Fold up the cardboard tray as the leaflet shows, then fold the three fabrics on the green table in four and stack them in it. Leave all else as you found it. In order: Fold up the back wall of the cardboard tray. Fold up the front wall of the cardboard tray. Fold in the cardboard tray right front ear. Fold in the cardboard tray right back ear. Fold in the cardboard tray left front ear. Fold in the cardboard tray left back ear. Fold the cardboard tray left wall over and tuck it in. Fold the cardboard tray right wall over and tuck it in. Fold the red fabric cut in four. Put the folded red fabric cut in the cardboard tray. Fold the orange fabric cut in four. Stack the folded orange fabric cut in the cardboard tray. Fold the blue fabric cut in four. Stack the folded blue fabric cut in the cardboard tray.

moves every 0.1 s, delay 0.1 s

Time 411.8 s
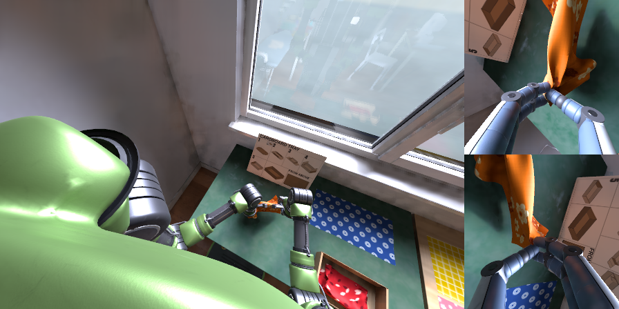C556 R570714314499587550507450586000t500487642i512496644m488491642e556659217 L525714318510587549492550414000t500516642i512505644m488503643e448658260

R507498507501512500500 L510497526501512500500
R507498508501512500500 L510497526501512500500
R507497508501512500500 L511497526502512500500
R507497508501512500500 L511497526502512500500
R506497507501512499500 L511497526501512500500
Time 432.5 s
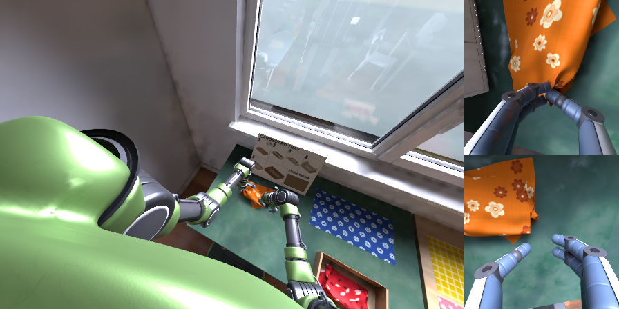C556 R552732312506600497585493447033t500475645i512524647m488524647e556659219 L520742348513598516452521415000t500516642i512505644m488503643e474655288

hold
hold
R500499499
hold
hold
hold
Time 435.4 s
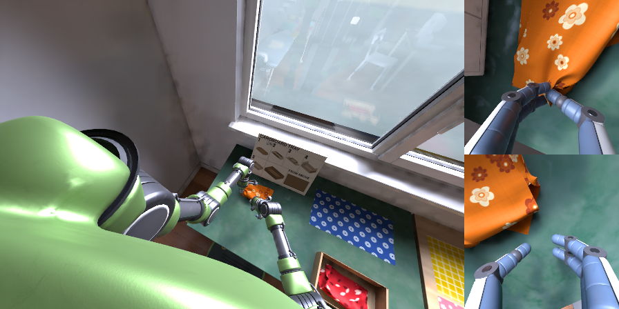C556 R535742309501600498553497415033t500475645i512524647m488524647e556659214 L519742349505598518480519404000t500516642i512505644m488503643e474654289

R490520509501506500500 L498499500499486501500
R498517515 L499499500499487501500
R504511518
R507505517
R508501515 L500499499
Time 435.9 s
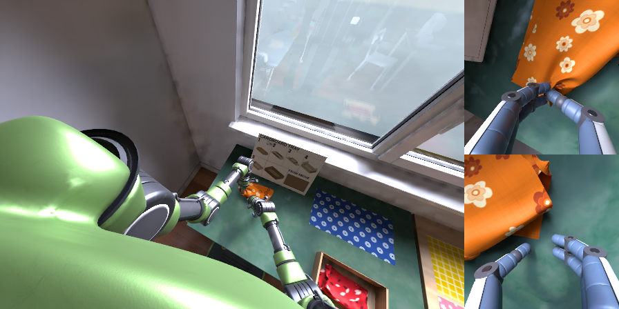C556 R535749315501600498549498413033t500475645i512524647m488524647e555659222 L519742349501599517494517402000t500516642i512505644m488503643e474654289

R508500514 L500499499500499500500
R508500514
R508499515
R508499515
R507499514
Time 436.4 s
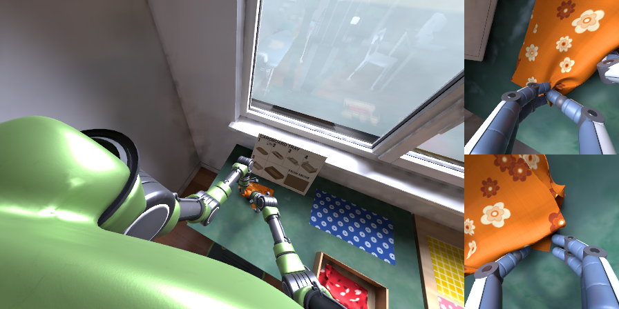C556 R538749321501600498549498413033t500475645i512524647m488524647e555658228 L519742349501599517495517402000t500516642i512505644m488503643e474654289

R505500509
hold
R501499501
hold
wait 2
R500501501
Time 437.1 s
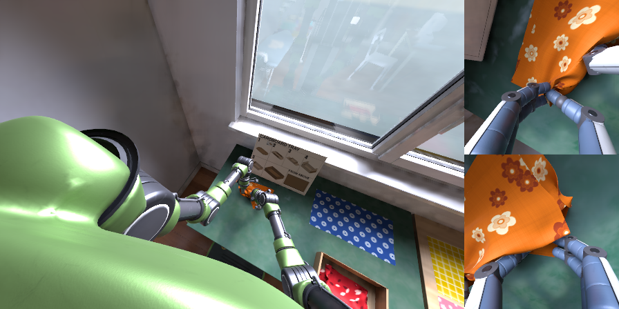C556 R539749323501600498549498413033t500475645i512524647m488524647e555658230 L519742349501599517495517402000t500516642i512505644m488503643e474654289

R500503502
R500504502
R500505501
hold
hold
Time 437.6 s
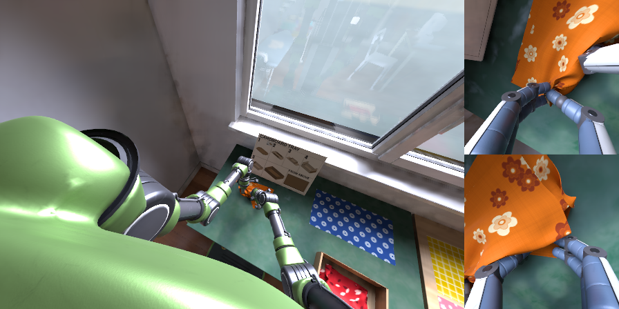C556 R539750325501600499549498413031t500477645i512524647m488524646e555657232 L519742349501599517495517402000t500516642i512505644m488503643e474654290

Rt500498501
hold
Ri500499500m500499500
Rt500497502
Rt500501501i500495500m500496500
Rt500503501m500495500
Rt500504501i500495500
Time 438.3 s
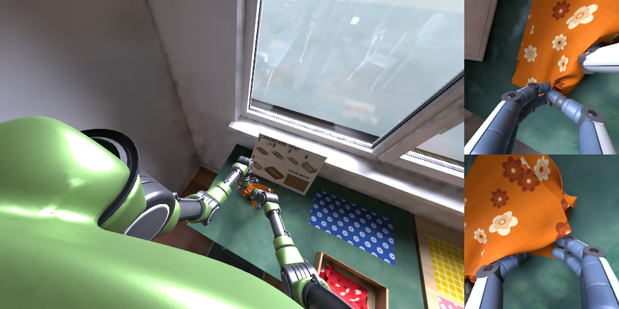C556 R539750325501600499549499413027t500478645i512521647m488522646e555657232 L519742349501599517495517402000t500516642i512505644m488503643e474654290

Ri500495500m500495500
Rt500504500i500495500m500495500 L500499499
Rt500505500i500495500
Ri500495500m500495500
Rt500504500i500495500m500495500
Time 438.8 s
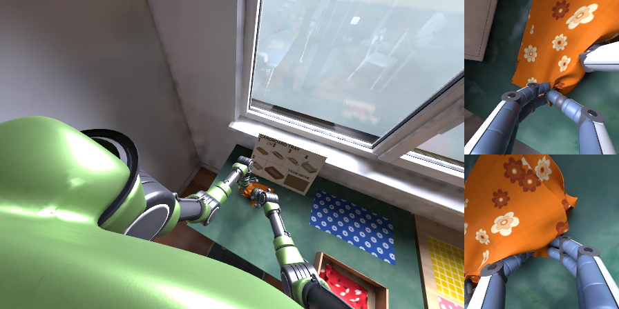C556 R539750325501600499549499413015t500483645i512515647m488516647e555657232 L519742349501599517495517402000t500516642i512505644m488503643e474654289

Rt500498500i500495500m500495500
Ri500495500m500495500
R500504497499500500500i500495500m500495500
Rt500498501i500495500m500496500
Rt500498501i500495500m500496500
Ri500495500m500496500
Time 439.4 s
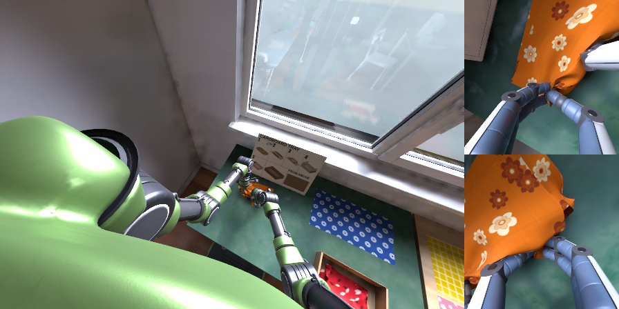C556 R539750325501600499549498413007t500484644i512507646m488508646e555657232 L519742349501599517495517402000t500516642i512505644m488503643e474654290

Ri500495500m500496500
Ri500496500m500496500
Ri500496500m500496500
Rm500496500
Rt500504499i500497499m500497499
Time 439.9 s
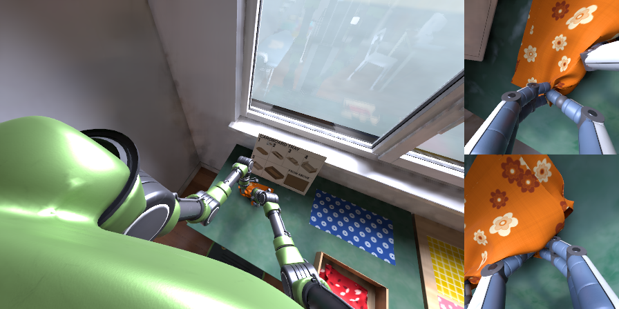C556 R539750325501600499549499413001t500484644i512501646m488502646e555657232 L519742349501599517495517402000t500516642i512505644m488503643e474654290

Rt500515494i500489494m500490494
Rt500525487i500481489m500482489
Rt500525486i500480488m500482489
R500502497i500482489
Rt500522488
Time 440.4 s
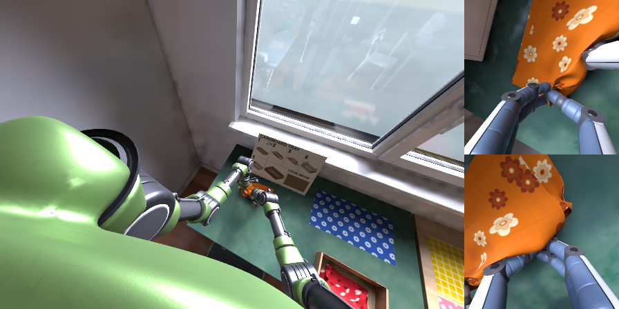C556 R539750325501600499549498413000t500490642i512497644m488497643e555657232 L519742349501599517495517402000t500516642i512505644m488503643e474654289

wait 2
R501500495500499500500 L500500498
R501498492500498500500 L500500497
R502496489500497500500 L500500496500499500500
R502495488499496500500 L500499496
R504496484499494500500 L499499495
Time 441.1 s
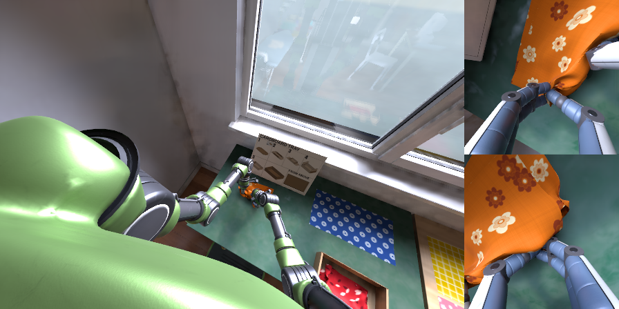C556 R539750322501600499551498414000t500490642i512497644m488497643e555658229 L519742348501599517496517402000t500516642i512505644m488503643e473655288

R505497480499491499500 L499500495499499500500
R507497475500488499500t500518490
R507497473500487499500 L500500496
R508497473500486500500 L500500496500499500500
R507498473499486500500i500484490 L500500495500499500500
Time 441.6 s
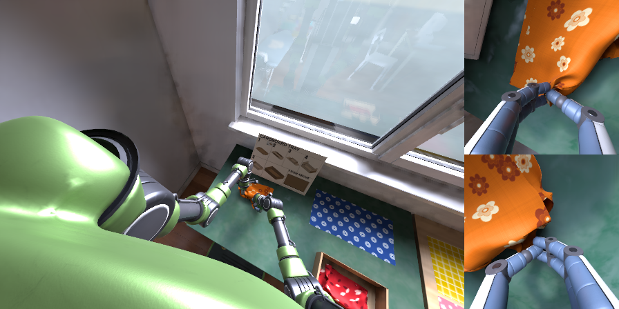C556 R542748314502600498562497422000t500493641i512496643m488496643e556659220 L519742347501599516497516401000t500516642i512505644m488503643e473655288

R507498474499487500500i500486491m500486492 L500500495
R507498475499488499500 L500500496499499500500
R505498482499491500500
Rt500513493i500490493m500490494 L499500498
R500499497500498500500t500507497i500495497m500495497
